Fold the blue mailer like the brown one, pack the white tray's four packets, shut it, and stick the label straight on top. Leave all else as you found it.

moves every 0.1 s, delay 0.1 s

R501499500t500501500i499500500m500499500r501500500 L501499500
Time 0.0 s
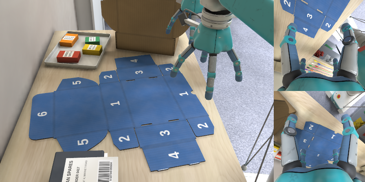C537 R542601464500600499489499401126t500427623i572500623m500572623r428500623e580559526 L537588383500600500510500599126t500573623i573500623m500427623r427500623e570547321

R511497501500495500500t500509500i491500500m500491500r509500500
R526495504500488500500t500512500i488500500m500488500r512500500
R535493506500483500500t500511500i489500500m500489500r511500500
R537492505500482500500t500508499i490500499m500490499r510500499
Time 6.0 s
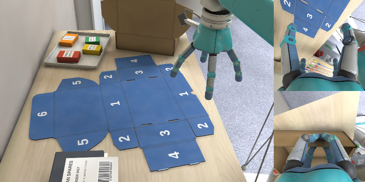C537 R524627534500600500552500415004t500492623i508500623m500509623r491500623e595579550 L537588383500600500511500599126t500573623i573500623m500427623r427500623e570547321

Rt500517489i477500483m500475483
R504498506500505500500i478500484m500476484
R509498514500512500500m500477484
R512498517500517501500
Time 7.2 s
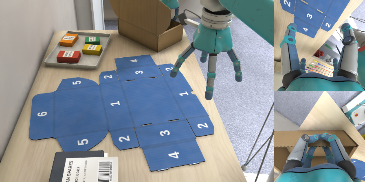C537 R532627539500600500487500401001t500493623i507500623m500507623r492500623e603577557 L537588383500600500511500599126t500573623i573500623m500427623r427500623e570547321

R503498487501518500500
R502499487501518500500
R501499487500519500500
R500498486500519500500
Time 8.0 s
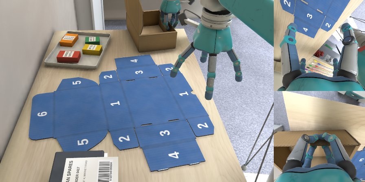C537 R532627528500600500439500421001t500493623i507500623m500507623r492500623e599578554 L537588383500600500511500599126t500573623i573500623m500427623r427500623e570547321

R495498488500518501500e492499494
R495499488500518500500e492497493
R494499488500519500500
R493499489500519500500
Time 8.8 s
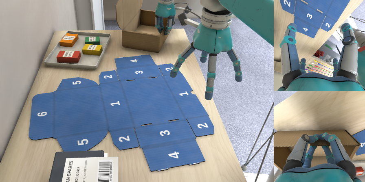C537 R525627518500600500406500465001t500493623i508500623m500507623r492500623e592578547 L537588383500600500511500599126t500573623i573500623m500427623r427500623e570547321

R490499492500519500500i477499483m500478485r523499484
R490499493500519500500
R489499494500518500500
R488499495500518500500
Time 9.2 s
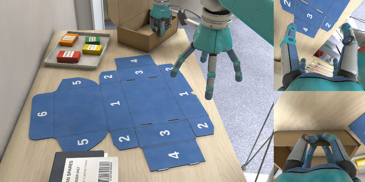C537 R520627515500600500400500492001t500493623i507500623m500507623r492500623e587579543 L537588383500600500511500599126t500573623i573500623m500427623r427500623e570547321

R488499495500518501500
R488499496501518501500
R488498497501518500500
R488498498500519500500
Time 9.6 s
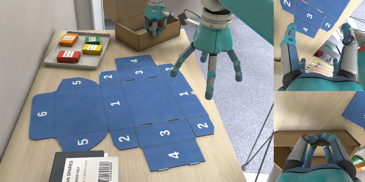C537 R514627513501600500403501523001t500493623i507500623m500507623r492500623e583579537 L537588383500600500511500599126t500573623i573500623m500427623r427500623e570547321

R488499499500519501500i477499483r522499484
R487498501500518501500i477499483r523499484
R487498501500518501500i477499483r523499484
R491498501501513500500i477499483r522499484
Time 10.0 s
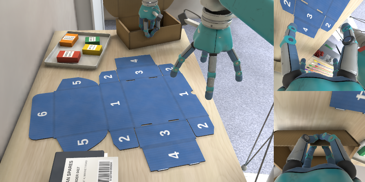C537 R509627514500600500411500546001t500493623i507500623m500507623r492500623e579579531 L537588383500600500511500599126t500573623i573500623m500427623r427500623e570547321

R497498500501506500500i477499483m500479485r523499484
Ri477499483r523499484
Ri477499483r523499484
Rt500515491i478499484m500479486r522499485
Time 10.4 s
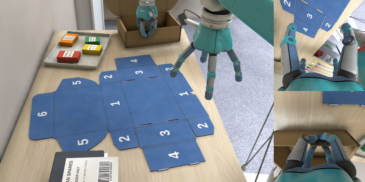C537 R508627514500600500414500551002t500493623i508500623m500508623r492500623e578579529 L537588383500600500511500599126t500573623i573500623m500427623r427500623e570547321

R501499500t500507496i489499493m500490494r511499493
Rt500499500i501500500m500500501r499500500
Rt500498500i502500500m500502500r498500500
Rt500497500i503500500m500503500r497500500
Rt500497500i503500500m500504499r497500500
R501498500t500491500i509500500m500509500r491500500
R501488500t500485500i516500500m500516500r485500500e500491500
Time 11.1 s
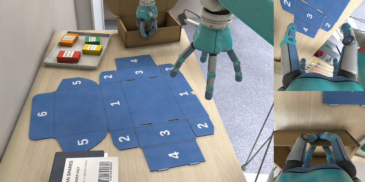C537 R508627514500600500414500551010t500489623i511500623m500511623r489500623e578579529 L537588383500600500511500599126t500573623i573500623m500427623r427500623e570547321

R500472500t500490500i510500500m500509500r491500500
R502467500500497500500m500506500r494500500 L500499503500495500500
R506473499499493500500t500492500i509500500m500509500r490500500 L499501510500488500500
R510482499499488500500t500484500i517500500m500517500r483500500 L498503514500483500500
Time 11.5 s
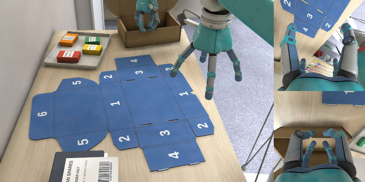C537 R509616513500600500411500546034t500476623i523500623m500523623r477500623e579573529 L536589385500600500502500600126t500573623i573500623m500427623r427500623e569547322

R513489500500485500500t500477500i524500500m500524500r476500500 L498503515500482500500
R514492499500483500500t500474500i527500500m500528500r473500500 L498503514500482500500
R515493499500482500500t500473500i529500500m500529500r471500500 L498503514500482500500
R515493499500482500500t500478500i523500500m500523500r477500500 L497503514500482500500
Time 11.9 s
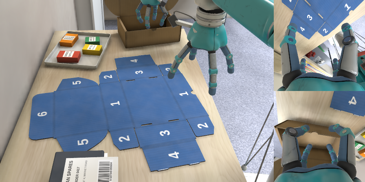C537 R513613513500600500403500526084t500450624i548500624m500548624r452500624e583572535 L535591391500600500478500598126t500573623i573500623m500427623r427500623e567547328

R515493498500482500500 L498503514500482501500
R514493498500482499500t500495499 L498503514500482501500
R514493499500482499500 L498503514500482500500
R514494498500482500500 L497503514500482500500
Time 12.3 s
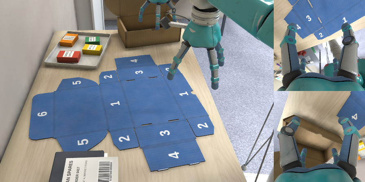C537 R519610513500600500400500499119t500433623i566500624m500566624r434500624e586571540 L534592397500600500452500588126t500573623i573500623m500427623r427500623e565546334

R515494499500482500500e509495511 L497503515500482500500e497497514
R515493499499482500500 L498503515500482500500e498496514
R515492499499482500500 L498503514500482500500
R515493499500482499500 L498503514500482500500
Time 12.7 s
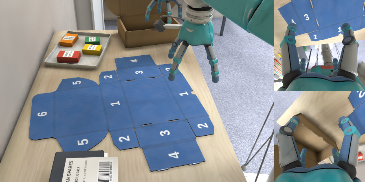C537 R526608512499600500404499471119t500434623i566500624m500566624r434500623e590570545 L532594404500600500430500571126t500573623i573500623m500427623r427500623e563545340

R514493498500482499500 L498503514500482500500
R514493498500483500500 L498503514500482500500
R515493498500482500500 L498503514500482501500
R515493499500482500500 L498503514500482501500
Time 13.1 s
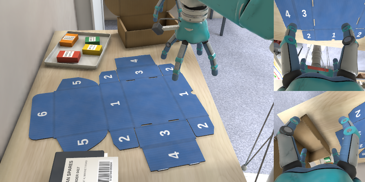C537 R532605511500600500418500443119t500434623i566500624m500566624r434500623e593569548 L531597411500600500411500546126t500573623i573500623m500427623r427500623e562545346

R514493499500482500500 L498503514500482500500
R514493499500482499500 L498501511500487500500
R515494499500482499500
R511495499500487500500 L501499500
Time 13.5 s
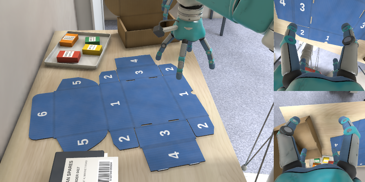C537 R538603511500600500434500425119t500434623i566500624m500566624r434500623e596568551 L529598415500600500404500529126t500573623i573500623m500427623r427500623e562545351

R505496499
hold
hold
hold
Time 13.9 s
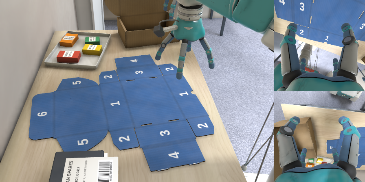C537 R539602511500600500440500420119t500434623i566500624m500566624r434500623e597568551 L529598415500600500404500529126t500573623i573500623m500427623r427500623e562545351

hold
hold
L502497500
hold
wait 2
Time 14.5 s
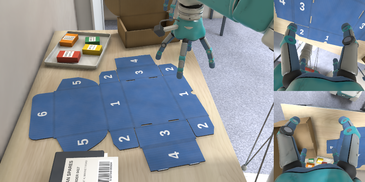C537 R539602511500600500440500420119t500434623i566500624m500566624r434500623e597568551 L530597415500600500404500529126t500573623i573500623m500427623r427500623e562545351

B501500501
B504500510
R501499500 B509500526
R500499499 L500499498 B515501544
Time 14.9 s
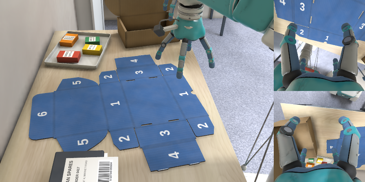C537 R537602509500600500441500419119t500434623i566500624m500566624r434500623e591568550 L529597413500600500404500527126t500573623i573500623m500427623r427500623e562545348

R499499498 B521503556
B524504561
R499499499500499500500 L499500499501499500500 B525506557
B524509546
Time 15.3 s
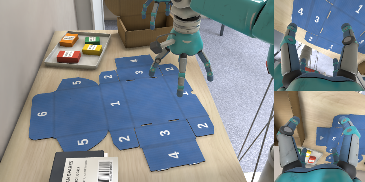C537 R512602485500600500459500409119t500434623i566500624m500566624r434500623e554568535 L524598390500600500400500507126t500573623i573500623m500427623r427500623e570545332

R500499500500500500500 L501498500500500500500 B521511532
L500498501 B516513519
R502498502 L501498502 B510515502
hold
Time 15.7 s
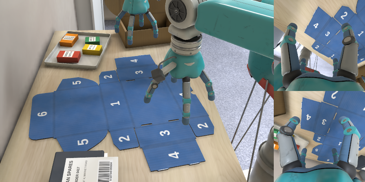C537 R496603466500600500473500404119t500434623i566500624m500566624r434500623e536568525 L520598373500600500400500493126t500573623i573500623m500427623r427500623e573545325

hold
hold
hold
hold
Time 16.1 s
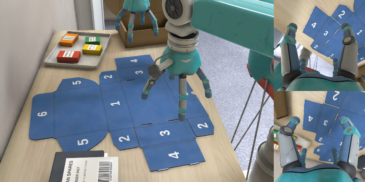C537 R498602470500600500470500405119t500434623i566500624m500566624r434500623e538568527 L520597376500600500400500495126t500573623i573500623m500427623r427500623e572545326

R501499501
hold
hold
hold
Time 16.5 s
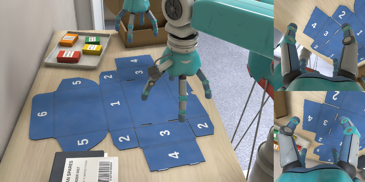C537 R497602470500600500471500404119t500434623i566500624m500566624r434500623e538568527 L520598376500600500400500495126t500573623i573500623m500427623r427500623e572545326

hold
Lt500501500i501500500m500499500r499500500 B500500500
Lt500508497i508500497m500492497r492500497
Lt500519489i519500489m500481489r481500489
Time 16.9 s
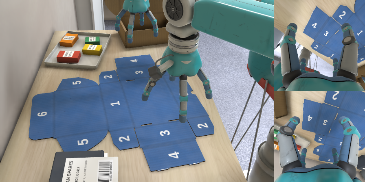C537 R498603470500600500471500404119t500434623i566500624m500566624r434500623e538568527 L521598376500600500400500495126t500574623i574500623m500426623r426500623e573545326

L500499501t500526481i526500481m500474481r474500481
R500499501 Lt500524480i525500479m500475479r475500479
hold
hold
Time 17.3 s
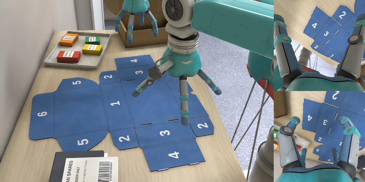C537 R497602470500600500471500404119t500434623i566500624m500566624r434500623e538568527 L520598376500600500400500495126t500600605i600500605m500400605r400500605e572545326

Lt500503496
hold
Rt500499500i501500499m500501499r499500499
Rt500491498i510500497m500509497r490500497
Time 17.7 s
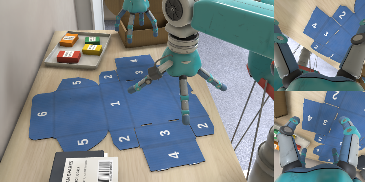C537 R497602470500600500471500404120t500434623i566500624m500566624r434500623e538568527 L520598376500600500400500495126t500604600i604500601m500396601r396500601e572545326

Rt500477491i523500490m500523490r476500490
Rt500468482i533500481m500533481r467500481
Rt500471478i530500478m500530478r471500478
hold
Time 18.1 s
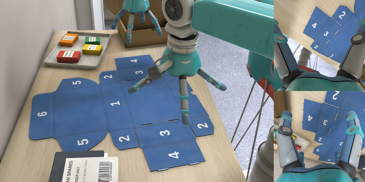C537 R497602470500600500471500404126t500403607i597500608m500597608r403500608e538568527 L520598376500600500400500495126t500604600i604500601m500396601r396500601e572545326

hold
R500499499 L501499499
hold
R501500498500498500500t500503504i494500506m500497504r502500503 L501501501500498500500t500497503i495500505m500505505r505500505
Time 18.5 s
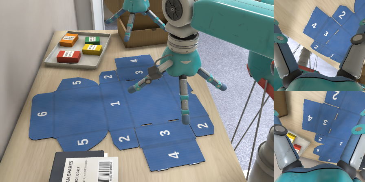C537 R497603470500600500471500404126t500395599i604500600m500603602r398500603e538568527 L520598376500600500400500495126t500604600i604500601m500396601r396500601e572545326

R500505494500490500500t500512510i488500511m500490509r509500508 L499508505500491500500t500490508i488500510m500512510r512500510
R499509490499483500500t500511509i489500509m500489509r510500508 L497515508500485499500i490500509m500510509r510500509
R498511489499481500500i495500503m500489508r511500508 L496517509500482499500t500495502i495500503m500505503r505500503
R499510490500481500500t500497496i501500498m500489507r511500507 L496517509500482500500i500500498m500500498r500500498
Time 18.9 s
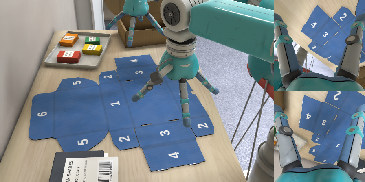C537 R497606466500600499488499401126t500411614i591500613m500593610r407500610e536571525 L519603378501600500402501479126t500590614i592500613m500408613r408500613e570547328

R500510491500481500500t500497496i503500496m500489507r511500507 L495517508500482500500t500501497
R499510491499481500500t500505502i515500485m500491506r509500506 L494517508501482500500t500494503i514500486m500486486r486500486
R499511492499481499500t500507505m500488508r512500508 L493517508501482500500t500488509
R499511493500481499500t500510507i513500487m500489506r511500506 L492517508500482499500t500488509
